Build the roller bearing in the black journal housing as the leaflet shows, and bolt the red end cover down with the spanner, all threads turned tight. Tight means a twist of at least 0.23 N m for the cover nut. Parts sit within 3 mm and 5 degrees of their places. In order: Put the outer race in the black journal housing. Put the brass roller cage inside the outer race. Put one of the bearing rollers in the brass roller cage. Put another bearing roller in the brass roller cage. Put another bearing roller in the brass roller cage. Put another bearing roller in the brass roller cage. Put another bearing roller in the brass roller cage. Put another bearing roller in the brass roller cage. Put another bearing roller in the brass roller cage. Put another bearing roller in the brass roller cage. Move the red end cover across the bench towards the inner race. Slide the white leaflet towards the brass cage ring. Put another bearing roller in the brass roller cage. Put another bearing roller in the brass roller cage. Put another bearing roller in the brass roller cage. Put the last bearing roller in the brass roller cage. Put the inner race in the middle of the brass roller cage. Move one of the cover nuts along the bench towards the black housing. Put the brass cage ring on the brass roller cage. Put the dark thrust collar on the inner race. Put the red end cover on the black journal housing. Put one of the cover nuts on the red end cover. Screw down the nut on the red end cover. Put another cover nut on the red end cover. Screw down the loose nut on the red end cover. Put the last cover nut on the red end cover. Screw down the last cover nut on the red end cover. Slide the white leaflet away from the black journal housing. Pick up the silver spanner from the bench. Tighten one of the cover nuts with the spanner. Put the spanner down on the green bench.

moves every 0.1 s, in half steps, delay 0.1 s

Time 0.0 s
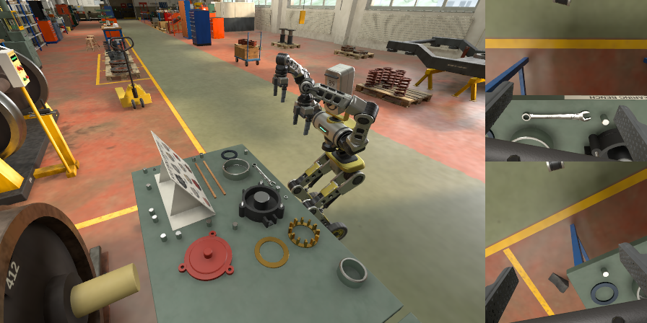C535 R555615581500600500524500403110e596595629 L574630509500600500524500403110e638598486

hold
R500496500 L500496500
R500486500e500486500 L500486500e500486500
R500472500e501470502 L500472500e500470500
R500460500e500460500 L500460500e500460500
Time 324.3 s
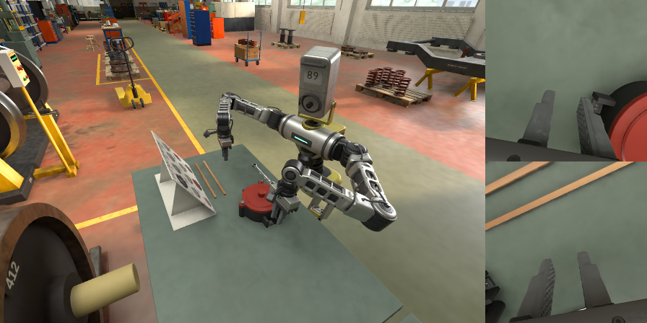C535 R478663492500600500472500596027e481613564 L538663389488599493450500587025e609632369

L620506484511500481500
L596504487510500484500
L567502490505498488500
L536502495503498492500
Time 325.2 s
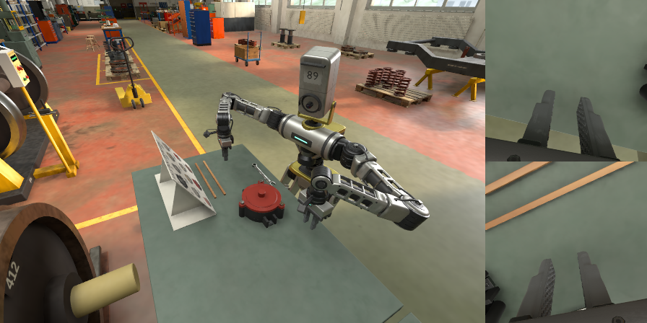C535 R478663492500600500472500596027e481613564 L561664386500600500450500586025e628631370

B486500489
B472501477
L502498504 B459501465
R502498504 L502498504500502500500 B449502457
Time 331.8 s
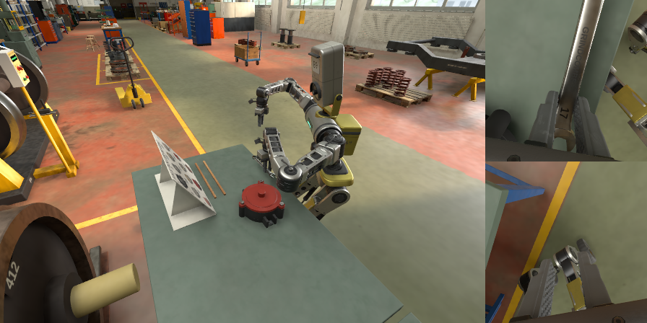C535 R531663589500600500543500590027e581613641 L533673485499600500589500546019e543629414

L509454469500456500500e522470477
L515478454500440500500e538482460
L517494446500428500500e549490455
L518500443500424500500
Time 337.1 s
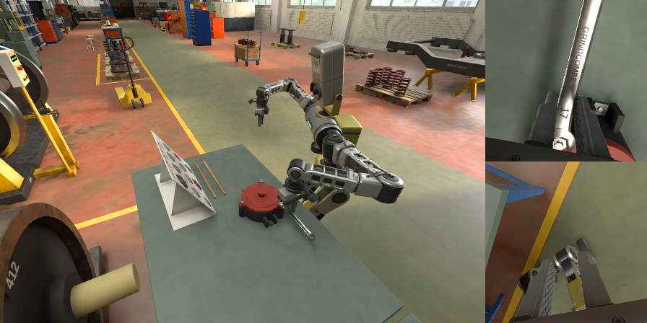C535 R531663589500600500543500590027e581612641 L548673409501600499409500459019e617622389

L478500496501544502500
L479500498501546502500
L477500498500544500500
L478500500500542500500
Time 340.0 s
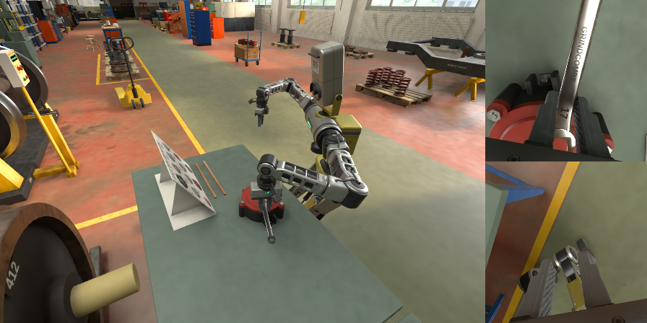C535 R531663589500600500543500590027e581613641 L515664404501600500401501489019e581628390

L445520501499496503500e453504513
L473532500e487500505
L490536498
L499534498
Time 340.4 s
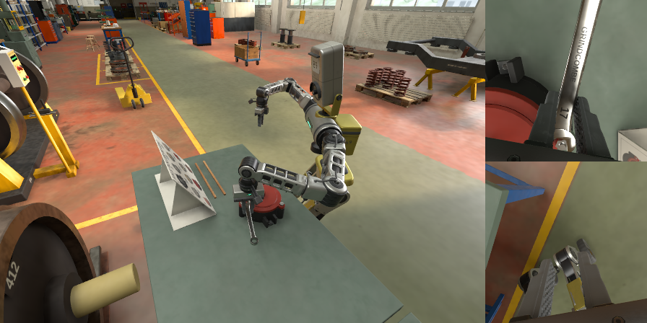C535 R531663589500600500543500590027e581612641 L505670404500600500401500487019e575629392

L502520499
hold
hold
hold
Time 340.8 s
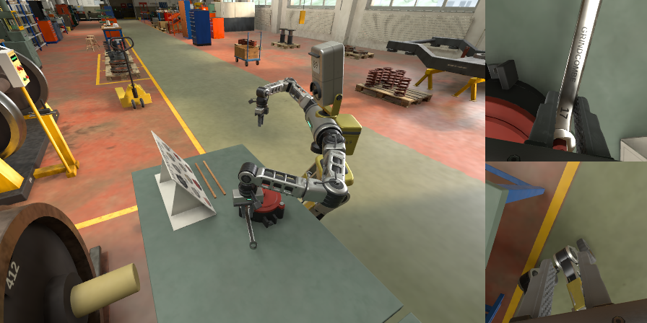C535 R531663589500600500543500590027e581612641 L505673404500600500401500487019e575629392

L498498505
L497498508
L495500507499500498500
L494500505
L490500503498506501500
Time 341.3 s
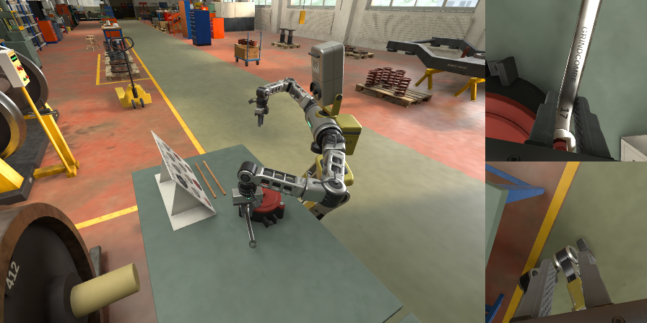C535 R531663589500600500543500590027e581612641 L504674406501600500401501487019e574630393

L487498502498512501500
L482498500500522500500
L478498500501530502500
L477498503501532502500
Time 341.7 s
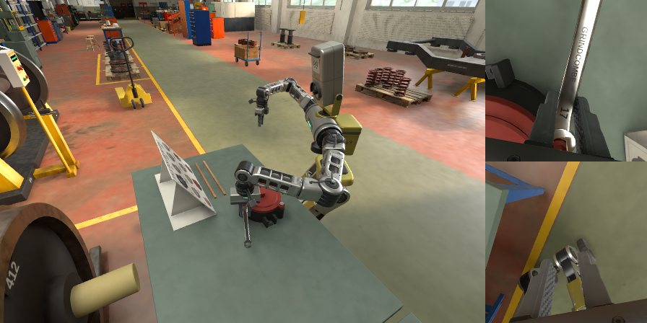C535 R531663589500600500543500590027e581612641 L502674406502600499400502501019e571630394

L478498505501532502500
L481498507501526502500
L488498506501516502500
L494500510
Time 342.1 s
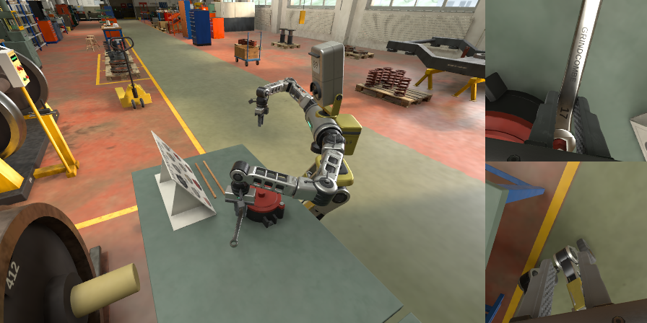C535 R531663589500600500543500590027e581612641 L498673406501600499403501523019e567630395

L497500517
L498500519
L498498519501502502500
L497498520503508501500
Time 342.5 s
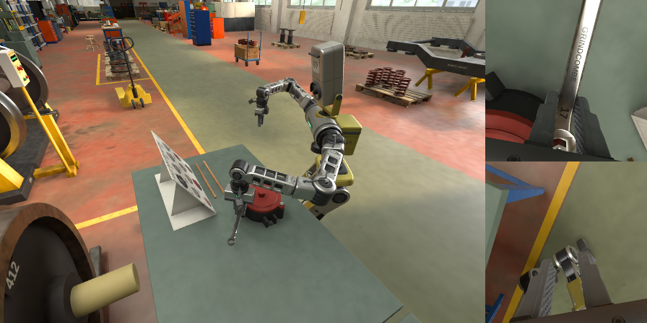C535 R531663589500600500543500590027e580612641 L498674408500600498403501524019e567630395

L492498511502516499500
L488500506502528499500
L485500510500538500500
L481500512500544500500
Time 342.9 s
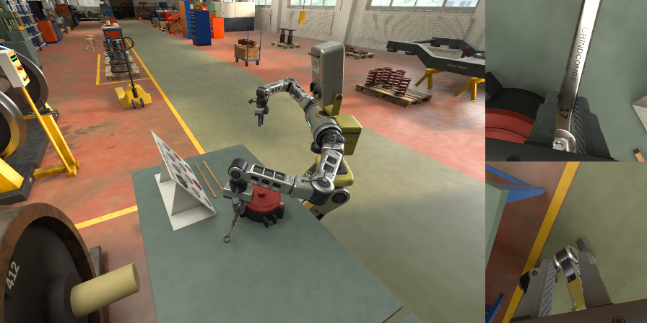C535 R531663589500600500543500590027e581612641 L496673410501600499407501538019e565631397

L482500514502546499500
L482500514502546499500
L483500515500542500500
L488500513501532502500
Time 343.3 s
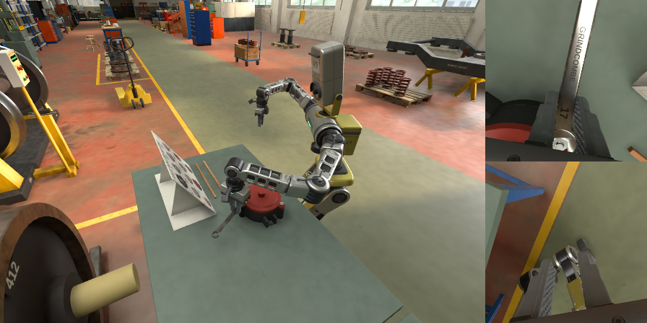C535 R531663589500600500543500590027e581612641 L492673412501600499423501563019e561631399

L492500511501520502500
hold
hold
L498500505503504501500
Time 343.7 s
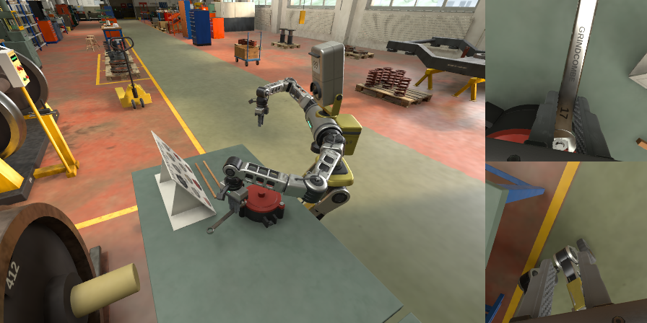C535 R531663589500600500543500590027e581612641 L492673412501600499428501569019e561631399

L500500504503498501500
L502500504501492502500
L503500501500490500500
L501500497
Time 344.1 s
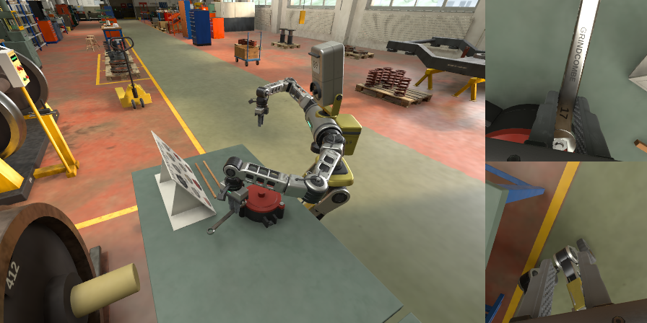C535 R531663589500600500543500590027e581612641 L492673412500600499425501566019e561631399

L497500495
L493498486501498502500
L489498479
L490498480
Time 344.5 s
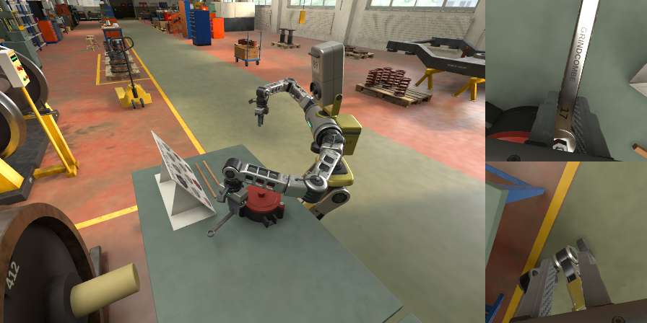C535 R531663589500600500543500590027e581612641 L491674409500600500424500565019e561631399

L494494488
L497474495
L500458500
L507458510500508500500
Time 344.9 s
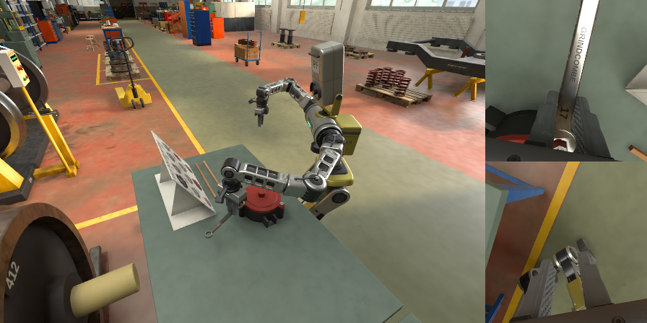C535 R531663589500600500543500590027e581612641 L490669408500600500424500565019e560630399

L515468526500518500500
L533484551499536498500
L549494578499556498500
L560500595500568500500e524498485
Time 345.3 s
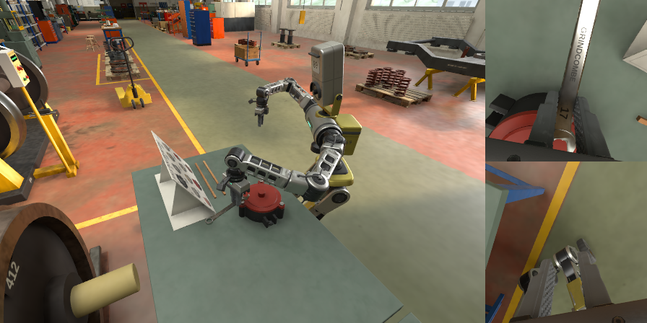C535 R531663589500600500543500590027e581612641 L497664419500600499444501583019e563629398

L565500604502574499500e515494490
L558500605501576497500
L544500603501576497500
L524500600502576499500
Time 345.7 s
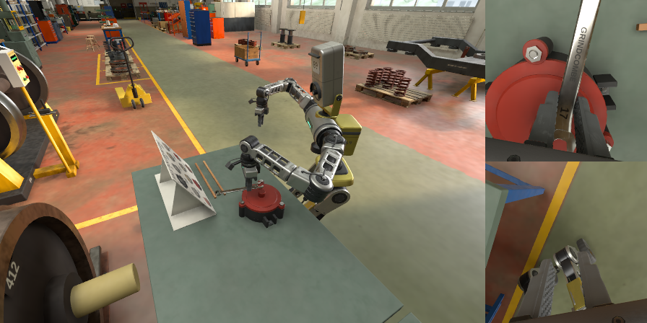C535 R531663589500600500543500590027e581613641 L509664441500600499498501600019e562628398

L508502595502578499500
L497502591502578499500
L491500588500574500500e444492544
L491502574500560500500e455484539
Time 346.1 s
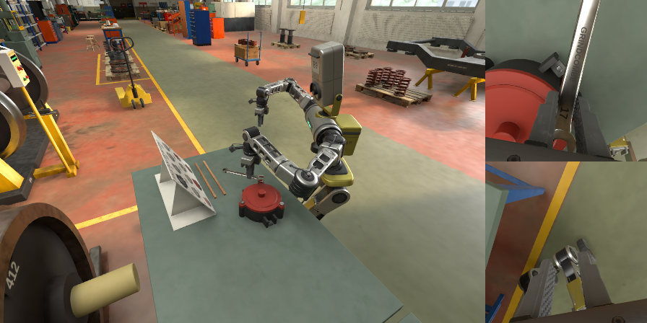C535 R531663589500600500543500590027e581613641 L509665461501600499554501584019e551629406

L494508555502546499500e468490530
L499526532503528501500
L498540514501510502500
L499538503500502500500
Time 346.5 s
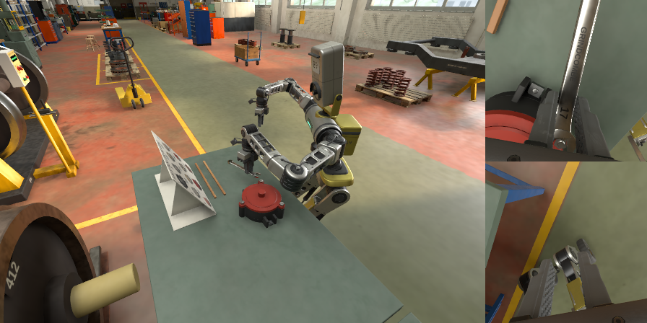C535 R531663589500600500543500590027e581613641 L508670470500600499572500570019e546629411

L500528500
L500514500
hold
hold
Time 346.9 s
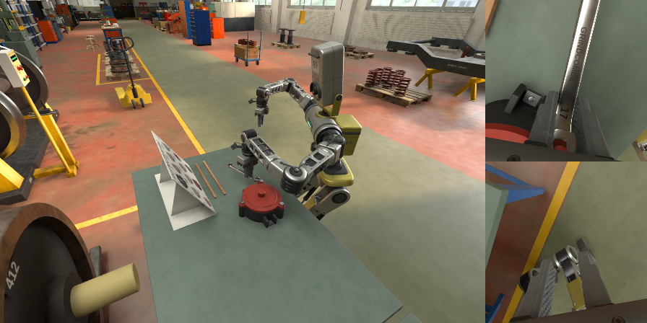C535 R531663589500600500543500590027e581613641 L508674470501600499572500569019e547631410

L503498496501500502500
L506498495
L509498495
L508498498
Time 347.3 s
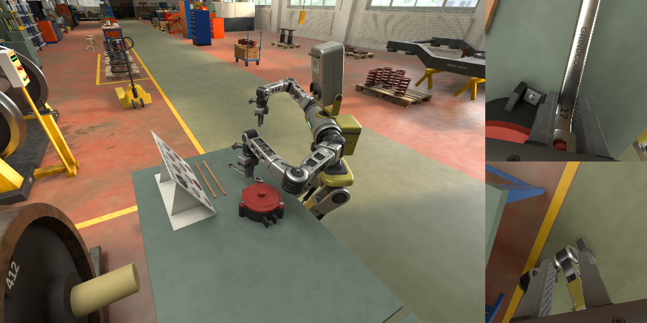C535 R531663589500600500543500590027e581613641 L509674469500600500572500569019e548631409

L508498503502506499500
L510498506502512499500
L514500511500520500500
L517500511500530500500
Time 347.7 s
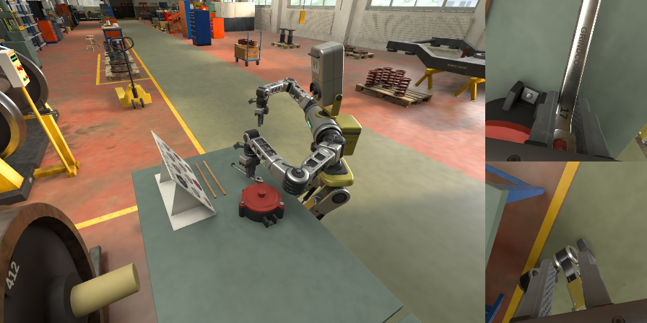C535 R530663589500600500543500590027e581613641 L511674470499600500579501562019e548631409

L520498512500534500500
L521498510499532498500
L518500504501524497500
L514500502501516497500
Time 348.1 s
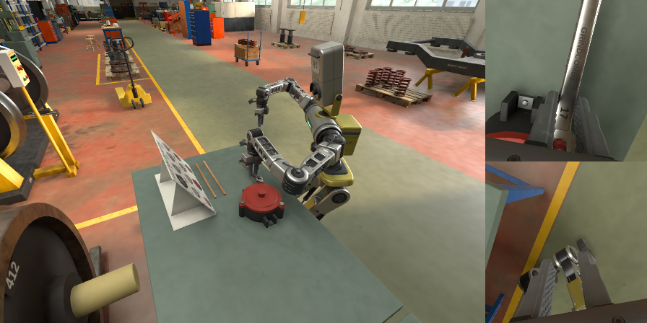C535 R531663589500600500543500590027e581613641 L514674472499600500591500542019e548631409

L512498496500508500500
L511498490
L511498486
L510500488502500499500
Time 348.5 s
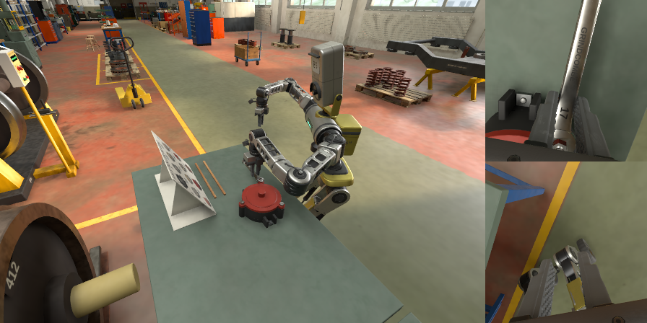C535 R531663589500600500543500590027e581613641 L517674470499600500592501538019e550631407

L508500494500508500500
L508500498499516498500
L513500500499526498500
L519500502497538499500
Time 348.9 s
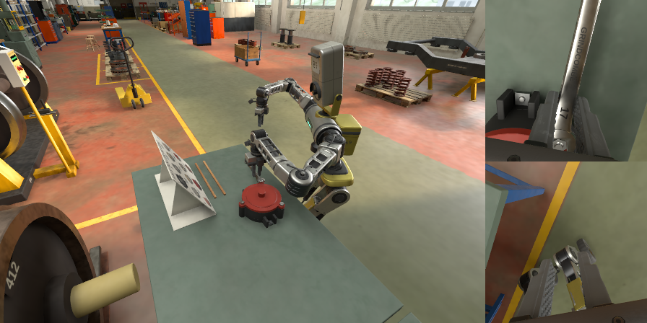C535 R531663589500600500543500590027e581613641 L518674470499600501596500528019e551631406

L523500502497546499500
L522500500499546498500
L523500497499546498500
L523500497497542499500
